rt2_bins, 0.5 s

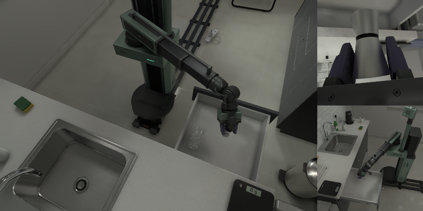R 436 684 994, 53 28 -80, -47 88 0, 43. Camera 882 586 1872, -44 -26 -86, -41 91 -7

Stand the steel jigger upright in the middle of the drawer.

0 128 128 89 128 128 128 163
